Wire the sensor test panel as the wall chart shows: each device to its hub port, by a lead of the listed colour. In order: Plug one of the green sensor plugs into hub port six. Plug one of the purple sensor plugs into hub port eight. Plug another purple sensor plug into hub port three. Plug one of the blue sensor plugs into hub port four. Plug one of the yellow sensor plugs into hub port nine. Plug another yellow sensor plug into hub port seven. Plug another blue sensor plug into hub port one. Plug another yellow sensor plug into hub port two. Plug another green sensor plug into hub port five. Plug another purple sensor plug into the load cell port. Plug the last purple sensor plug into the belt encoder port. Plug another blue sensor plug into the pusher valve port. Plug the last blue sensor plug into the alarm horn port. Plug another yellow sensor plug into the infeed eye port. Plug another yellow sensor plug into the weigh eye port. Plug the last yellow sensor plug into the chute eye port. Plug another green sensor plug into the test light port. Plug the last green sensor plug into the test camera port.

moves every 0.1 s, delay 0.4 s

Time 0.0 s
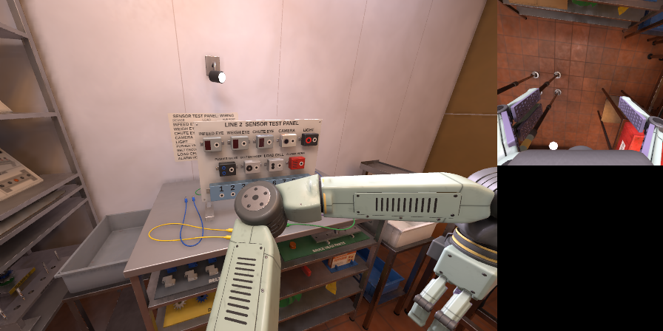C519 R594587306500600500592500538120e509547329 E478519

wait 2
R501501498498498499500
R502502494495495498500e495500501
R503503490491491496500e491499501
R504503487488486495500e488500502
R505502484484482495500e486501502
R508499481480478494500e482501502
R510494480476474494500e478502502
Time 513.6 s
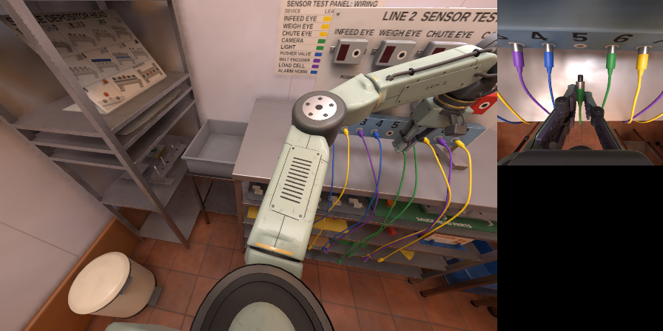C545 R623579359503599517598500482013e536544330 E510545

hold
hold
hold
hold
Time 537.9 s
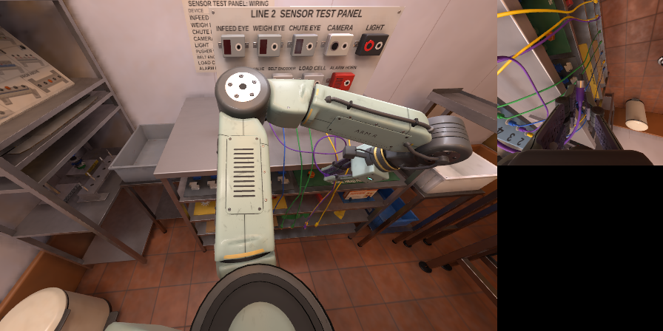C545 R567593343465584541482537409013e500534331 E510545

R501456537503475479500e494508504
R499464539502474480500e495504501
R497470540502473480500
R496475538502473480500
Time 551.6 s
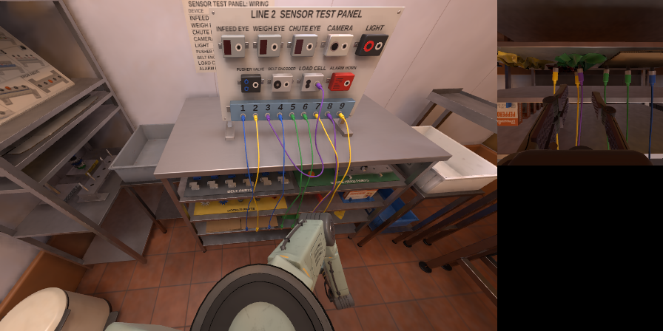C545 R586718338492528596400501491039e555624312 E510545

R496510526500500496500e477512505
R498507523e481509504
R498506521e484508502
R499505515e488507501
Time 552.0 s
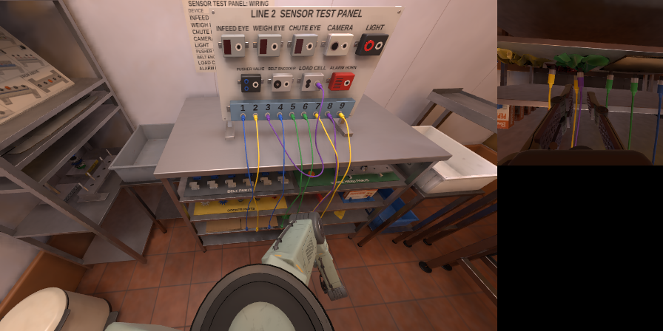C545 R584722346493527596401507491023e549628314 E510545

R499503510e491505500
R500502505e493504500
Re493504500
hold
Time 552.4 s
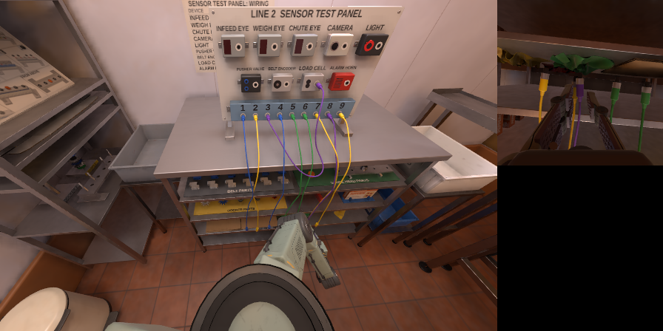C545 R583725356493527596401509490023e539633315 E510545

Re494504500
hold
hold
hold
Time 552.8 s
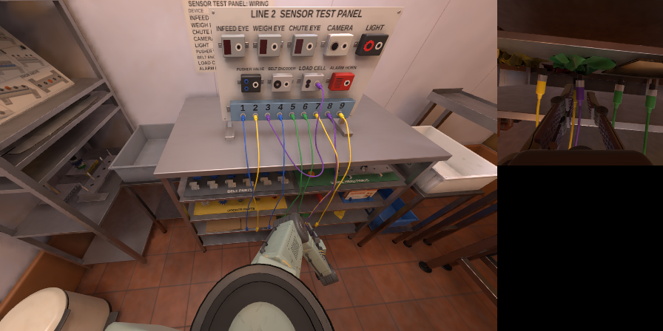C545 R583725358494528596401510491023e537635315 E510545

R501501502
R501502504500501500477e495503499
Re494503500
hold
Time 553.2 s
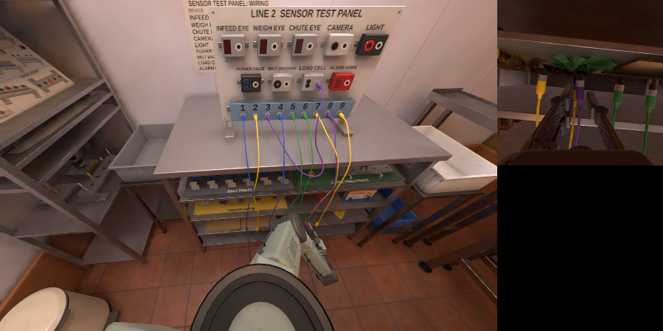C545 R583725358494528596401510491023e536636315 E510545

hold
hold
hold
hold
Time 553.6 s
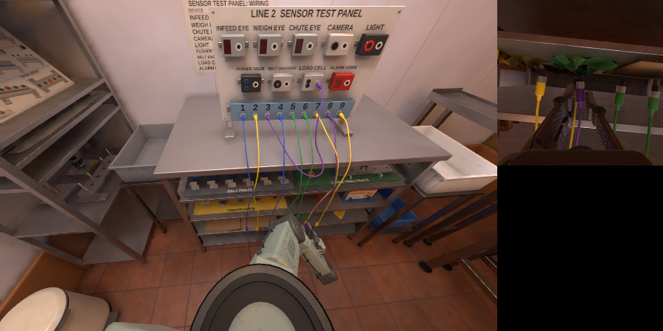C545 R583726359495528596401510492014e534636315 E510545

hold
hold
R500499500499500499500
R501497495497499495500e489501503
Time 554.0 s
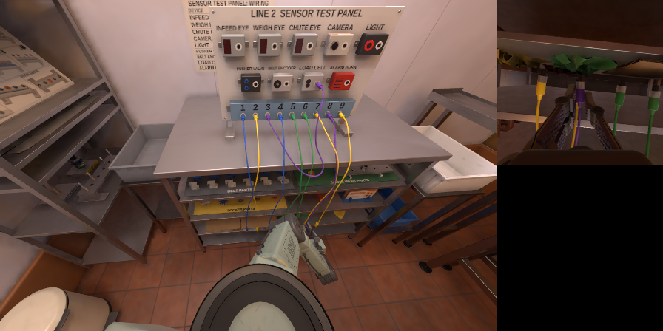C545 R583726359495528596401510492013e534636315 E510545

R501493489495497489500e479502506
R501487481492495480500
R501478477490493474500
R499470477488491471500
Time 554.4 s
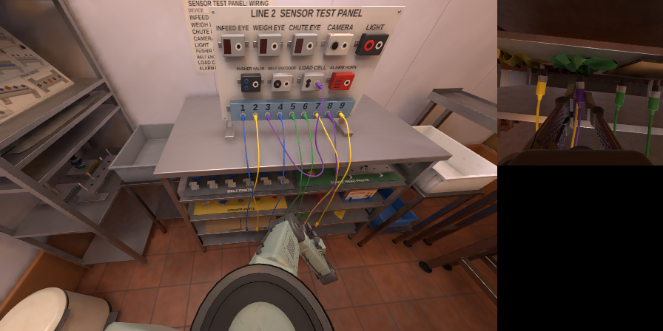C545 R584725358495529595401512491013e533636316 E510545

R498464478487490471500
R496458480486489472500
R494453482485488472500
R491447484485487473500
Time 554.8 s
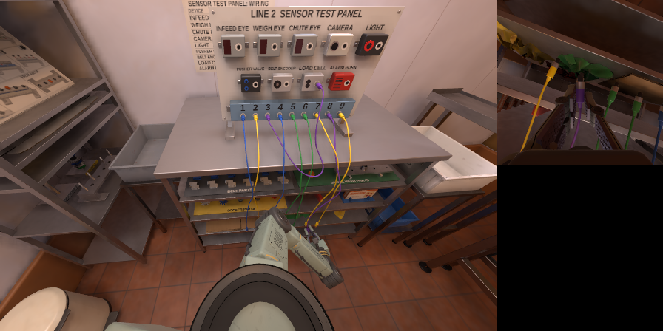C545 R584719350498542591409538481013e523635320 E510545

R490443487485486474500e452491502
R489441489484486476500
R488440491484487478500e459490498
R487439493485487480500e465491496
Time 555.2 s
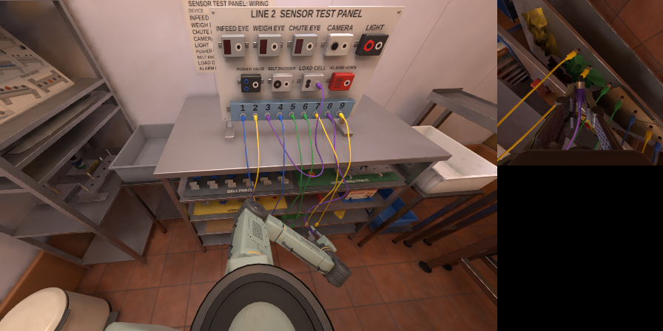C545 R582701342506560580435563457013e504631326 E510545

R487440494486487482500e471496492
R487440496486487483500
R487441498487488485500
R486442499487488486500e489500496
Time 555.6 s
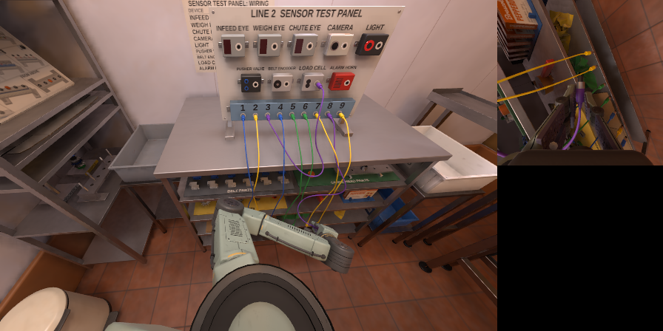C545 R577676337514573567468567433013e485627325 E510545

R485440500487488486500e488478509
R484439502487488487500e483454520
R485440503487488488500e478439522
R485441503487488489500e474430517
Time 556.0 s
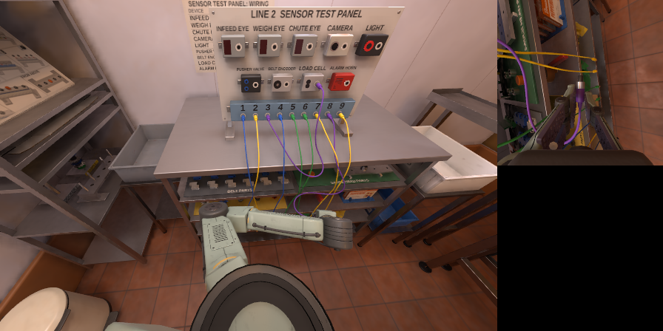C545 R571649336523582553499555416013e473627321 E510545

R484439504487488489500e470428508
R485440505487489490500e477448501
R485441506487489490500e485467497
R484441508487488490500e482461493
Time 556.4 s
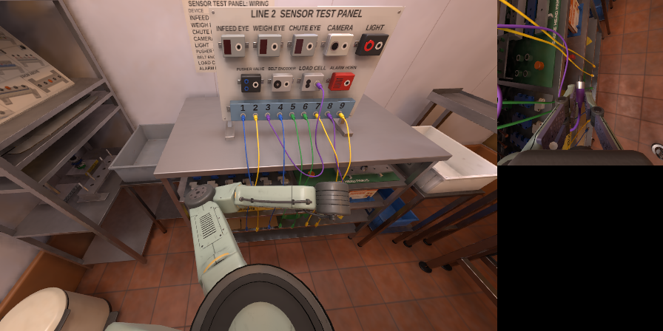C545 R565624337529585543523538410013e465605329 E510545

R483441510488487491500e482463493
R483441511488487491500e491469495
R483442512488487492500
R483442514488486492500e488459489
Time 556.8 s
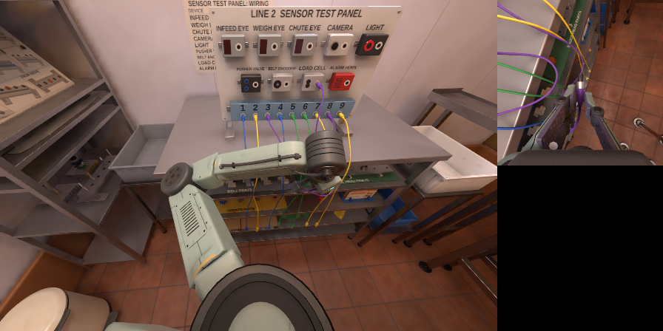C545 R559602338535587534539520410013e458590329 E510545

R482442516489486492500e488457487
R481442519489484492500e493465490
R482446522488483492500e495467489
R481448527488481492500e495460485
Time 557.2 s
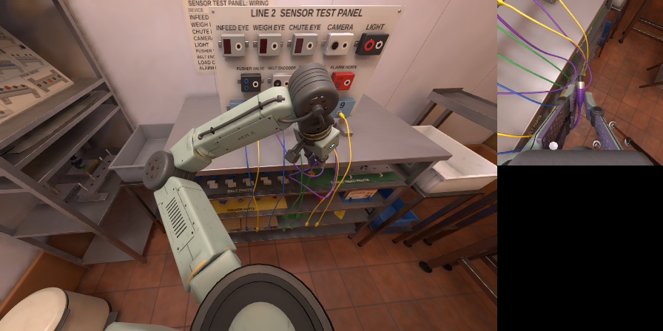C545 R551578343539588526556500417013e453576326 E510545

R481451531488479492500e499464488
R482460539488475492500e504473493
R485473546489473492500e508480498
R489491551490472493500e508490502
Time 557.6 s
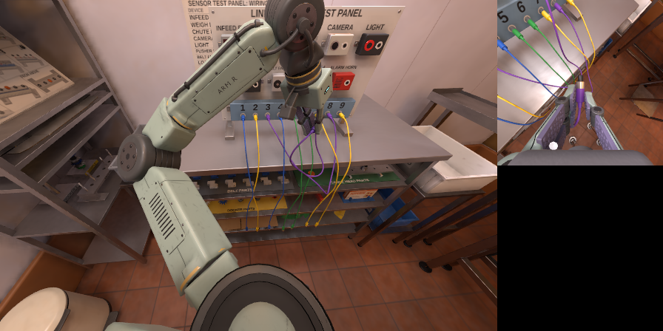C545 R544555351543588521573480434013e449560321 E510545

R494506553492473493500e507497505
R498520553494475494500e506505507
R502526547496480495500e507509509
R503523535497487497500e506510508
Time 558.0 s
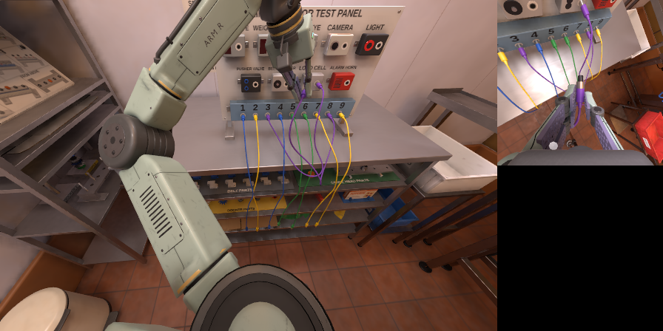C545 R537540367546586522587462468013e451548318 E510545

R502515524499493499500e506506507
R502508514500497500500e504503504
R501504507
R500502503500499500500
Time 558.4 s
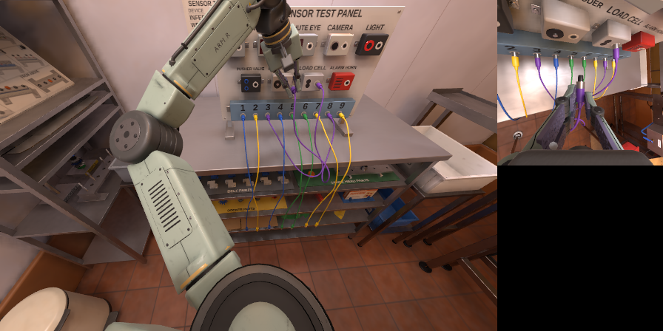C545 R536548389544585528588453501013e455549322 E510545

R500501501
hold
hold
hold
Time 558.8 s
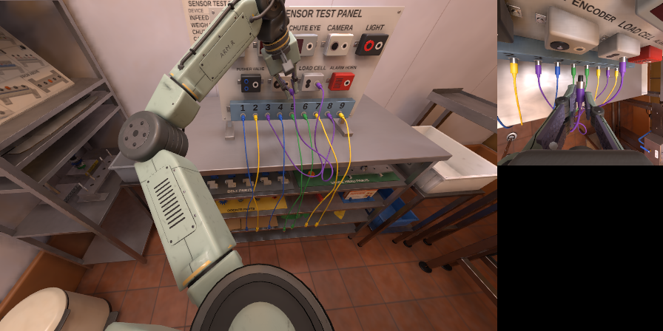C545 R536550393544585530588453504013e456550323 E510545

hold
hold
hold
hold
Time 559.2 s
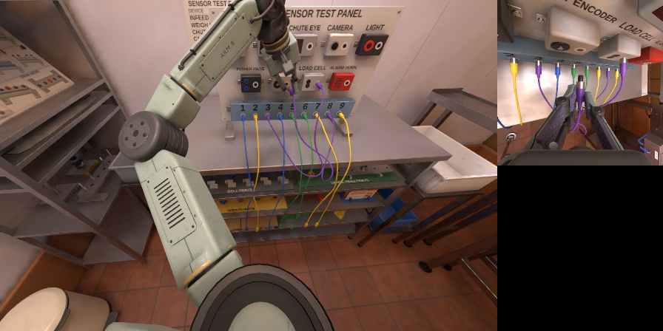C545 R536550393543585530588453505013e456550323 E510545

hold
hold
hold
hold
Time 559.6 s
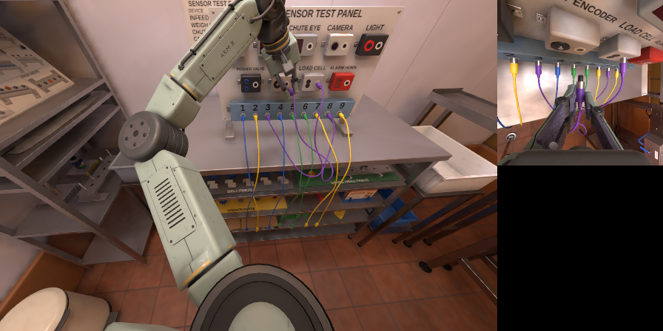C545 R536550393544585530588453504013e456550323 E510545

hold
hold
hold
R500500504
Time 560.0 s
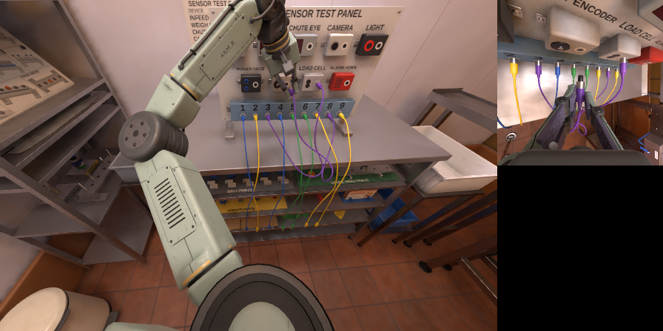C545 R536550393544585530588453504013e456550323 E510545

R500500509500499500500
R500501516500498500500
R500501521
R499501520
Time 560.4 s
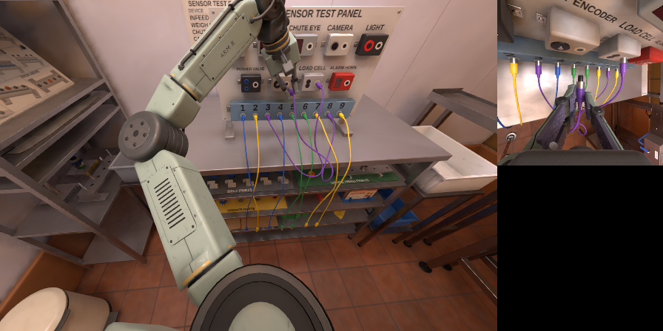C545 R536550393544585530588453504013e456550323 E510545

R499501516501499500500
R499500511
R500500508
R500500506
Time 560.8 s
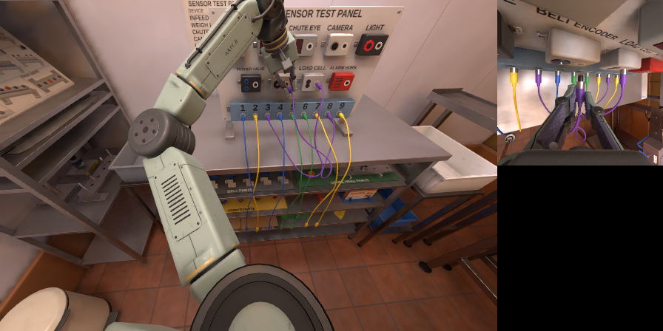C545 R536551400543585530588453506013e459549325 E510545

R501501506
hold
hold
hold
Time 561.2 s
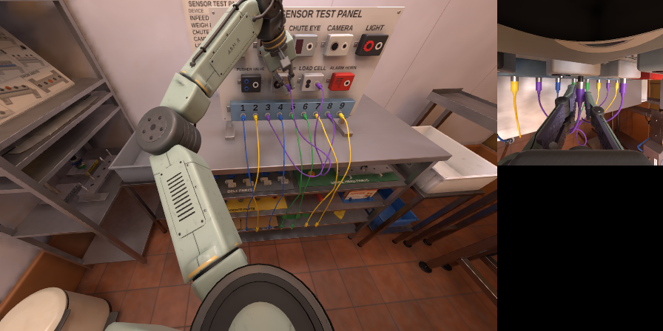C545 R536551404543585531588453507013e462549327 E510545

R500501505
R500501509
R500501512e505496501
R500501513e505498502
Re503499501
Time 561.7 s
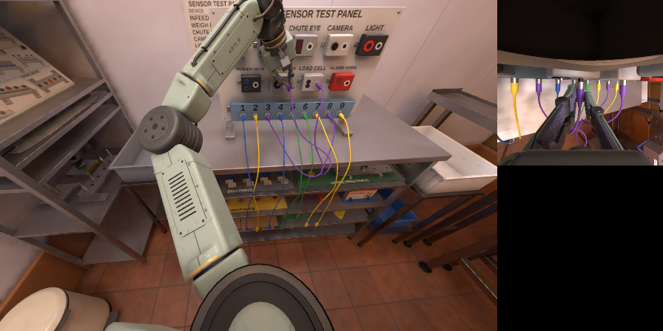C545 R536551405543585531588453507013e463549328 E510545

R501501509502499499500
hold
hold
R501502503
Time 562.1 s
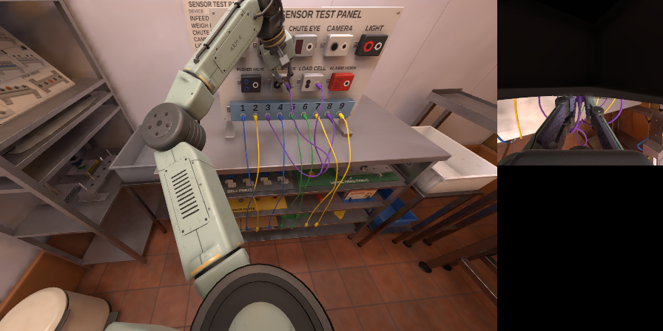C544 R536550407543586529588454507013e465548329 E510545

R501502498
R501501497
hold
hold
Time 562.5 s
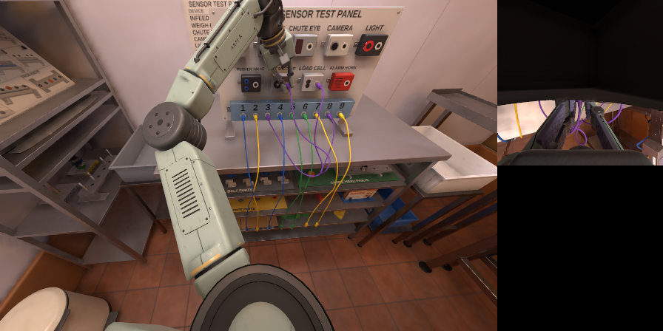C545 R536550407543586529588454507013e465548328 E510545

R500501501
R500501504
R500501507
R500501509
R500501510
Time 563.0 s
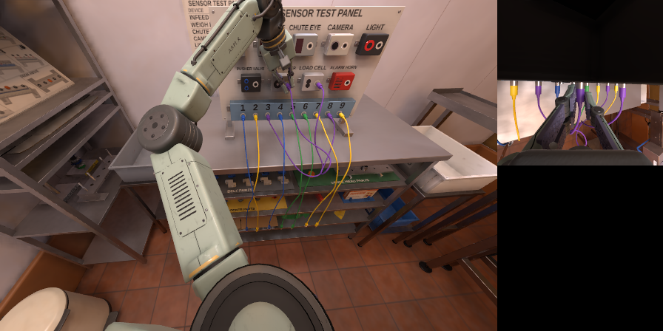C545 R536550406543585532588453507013e463549327 E510545

hold
hold
R501502503
R501502498
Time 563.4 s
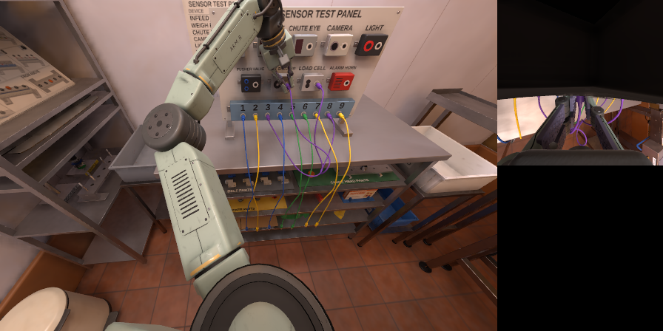C544 R536550407543586529588453507013e465548329 E510545

R501502497
hold
hold
R500501499
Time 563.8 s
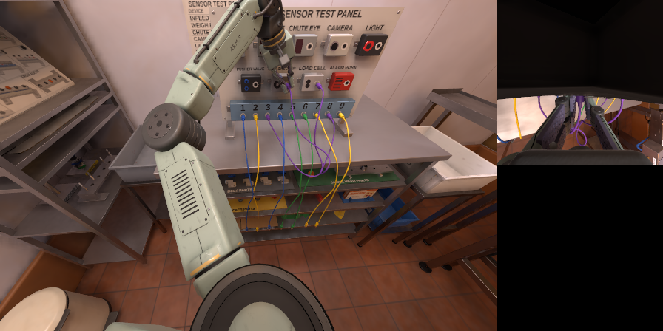C545 R536550406543585531588453507013e464549328 E510545

R500500500499500500515
hold
R500500500
hold
R500499498
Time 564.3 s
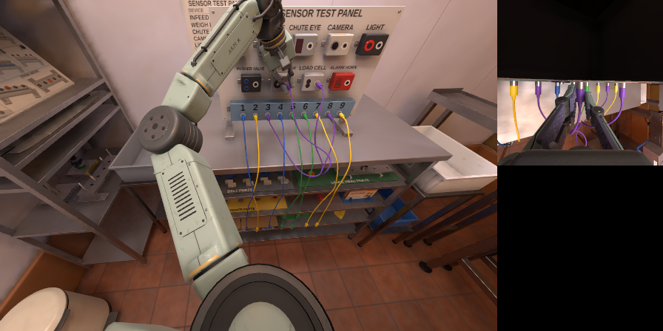C545 R536550406543584532588453506013e463549327 E510545

R496491492
R492482483e491489491
R489476473e485487486
R490479468e484491486
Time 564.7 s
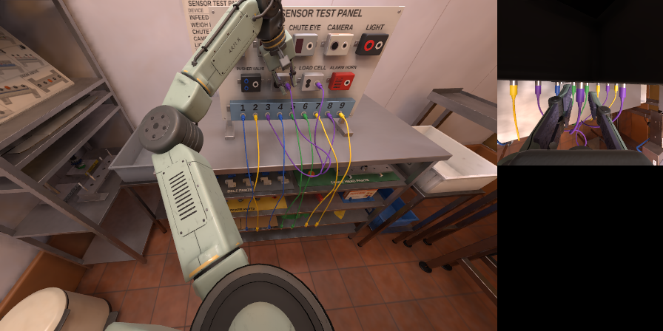C545 R536550406543585531588453507028e463549327 E510545

R493487477e489494490
hold
hold
hold
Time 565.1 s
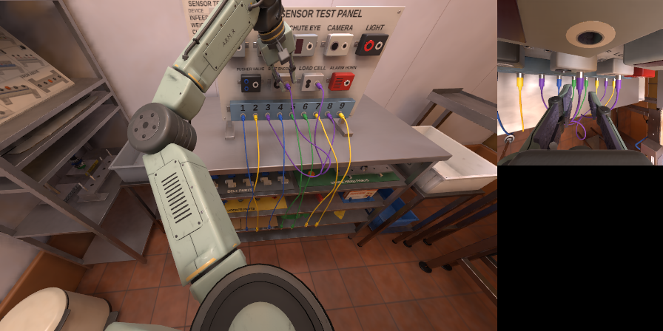C545 R533545400543585532588453507028e460546324 E510545

R500500500
R500500498500501501512
R500501490504504503500
R501503480508508507500
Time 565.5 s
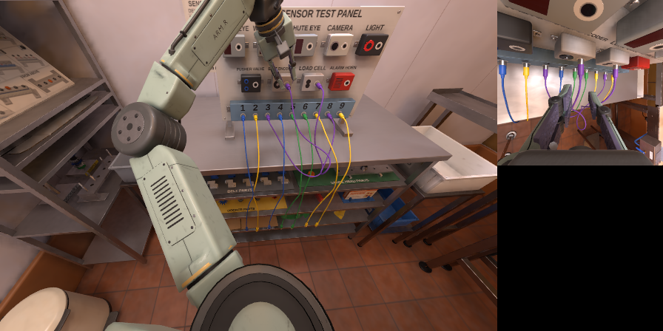C545 R532541394543585531588453507028e457545321 E510545

R503506467513514512500
R505509457517519516500e480501484
R507513453518522518500e480500483
R509515456518522520500
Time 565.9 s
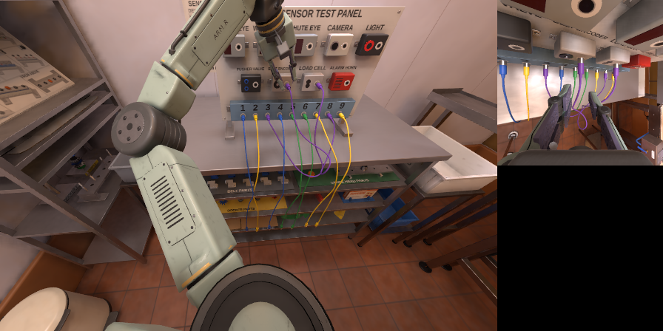C545 R532541392542585532589454504032e456545321 E510545

R511519459517521520500
R513522461516521521500
R514524465514521522500e499494495
R517528467514522523500e503491498
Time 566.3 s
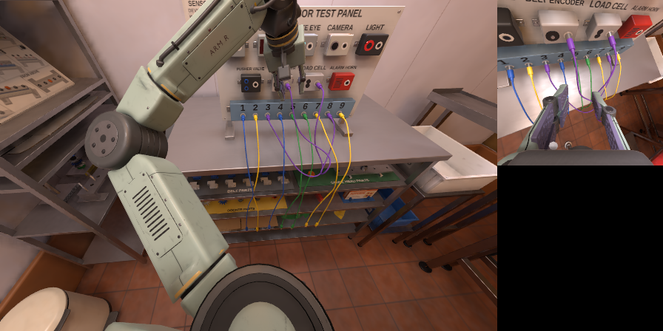C545 R533545376534584542593476473040e448546315 E510545

R518531470513521523500e507490501
R519533473513520524500e512486504
R520536477512519524500e519486509
R521539479511520525500e527496521
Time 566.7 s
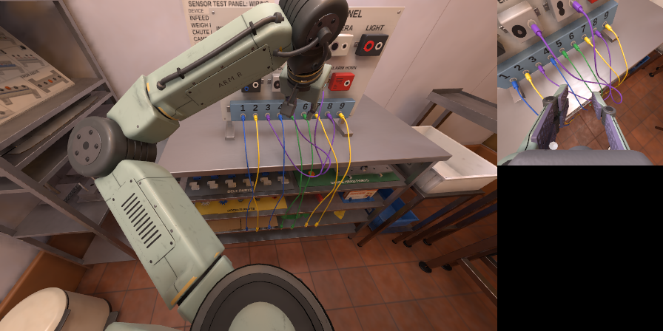C545 R539554360523581554582513445040e445545311 E510545

R522543481510520526500e535496525
R523546484510519527500e543497529
R523550487509518527500e553496529
R524553489508517528500e561496529
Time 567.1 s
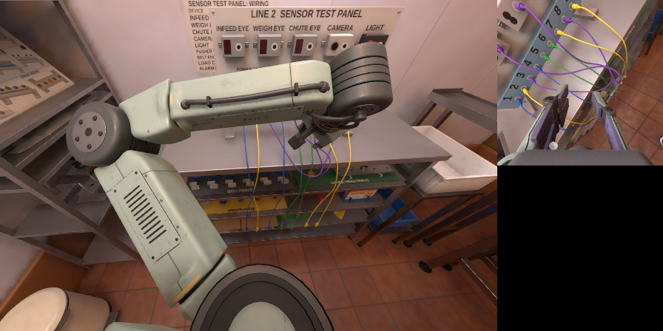C545 R546567349513576564553549431040e450539313 E510545

R522554493508515527500e566506529
R522557494507515528500e572512526
R521558497505513527500
R520559499504512527500
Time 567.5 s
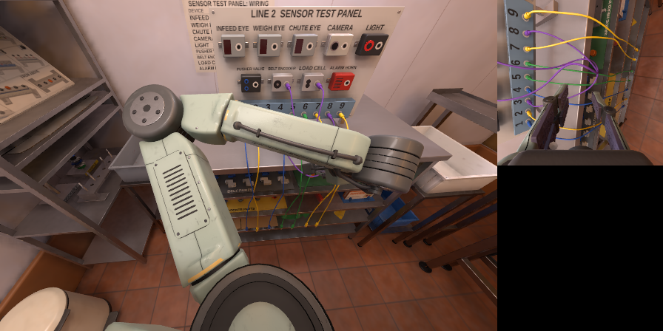C545 R556587342504569573509572431040e467538325 E510545

R518560501503510526500e571517508
R516560503503509525500e567523504
R513559504502507523500e559532502
R511562505501505523500e551541502
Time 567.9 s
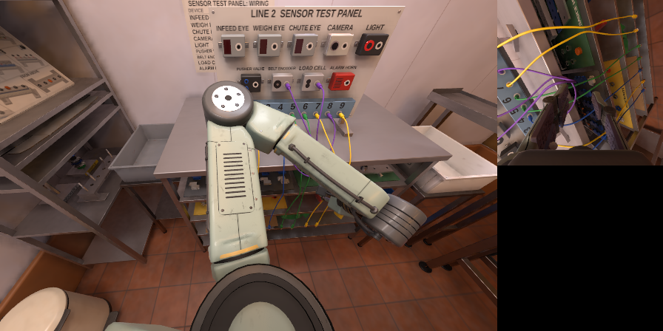C545 R565609340494560580467574442040e496541335 E510545

R508561506500504522500e543544499
R506561506499503521500e538545496
R502562507498501520500e534546493
R499562507498499518500e529548491
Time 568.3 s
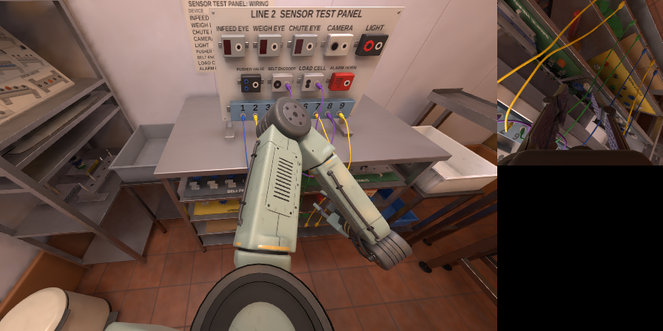C545 R571634341484552584435558452040e524551337 E510545

R494564506498498517500e524550489
R491562505497497516500e516552489
R485561504497495515500e508555489
R480559503497492513500
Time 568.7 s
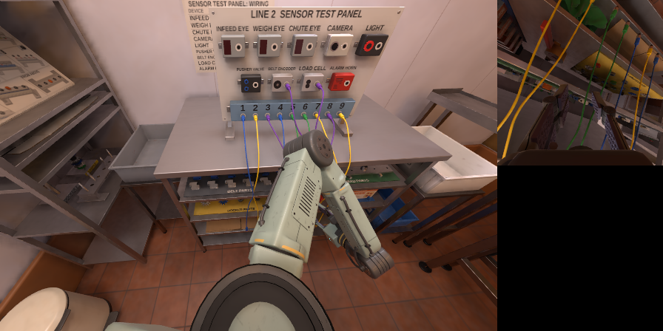C545 R574659344472545585418536455040e541570335 E510545

R473557500498490511500
R468554498499489509500
R465548495500489507500
R465540494501488505500e493537485
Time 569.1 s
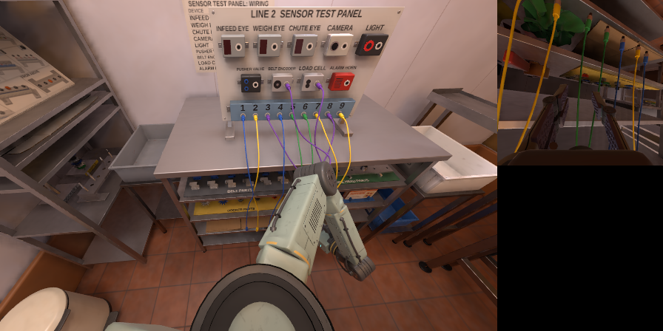C545 R569687346456537582415511449040e550597329 E510545

R471528494501490503500
R480517495501494501500
R488509497501496500500
R494505498
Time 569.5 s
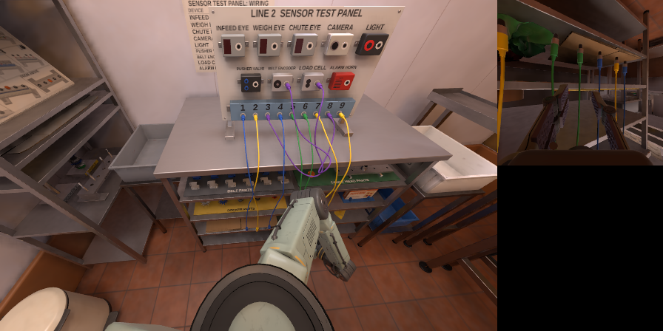C545 R558706346441531575422501438040e549613324 E510545

hold
hold
R500500500
hold
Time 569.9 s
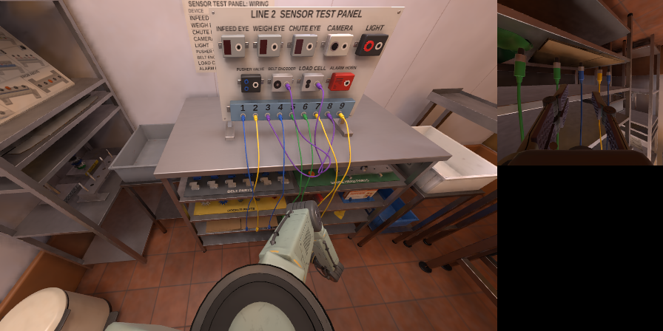C545 R549716344432528568429500430040e546622320 E510545

hold
R496502504500500500488
R492506508
R486510514501500500500
R481512518501500499500e484508504
R479512519501500499500e479510505
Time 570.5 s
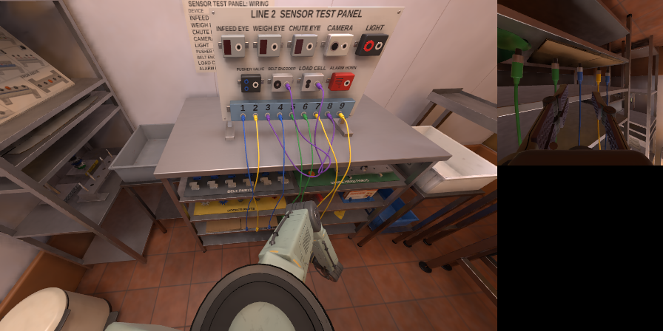C545 R548716344432528568429500429040e546622320 E510545

R481510518e479509504
R484508516e482507503
R486506515e484505503
R490505511e489504503
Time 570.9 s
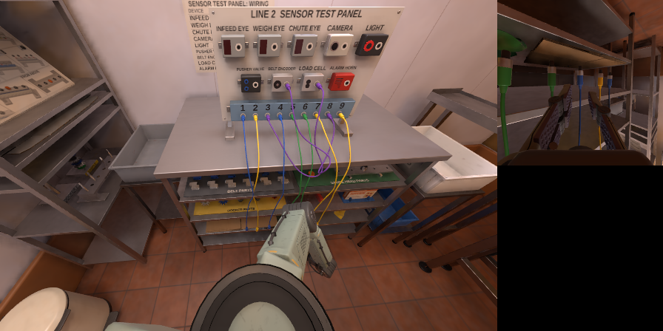C545 R543719349432527568429501429028e542624321 E510545

R493503507e493502502
Re496501501
R498500501
hold
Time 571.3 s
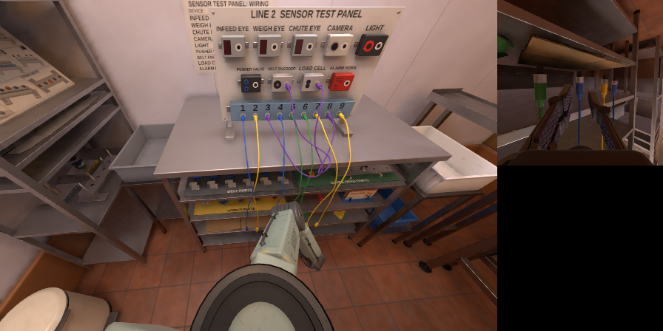C545 R535723357432527568429502429028e533628323 E510545

Re495503500
hold
hold
hold
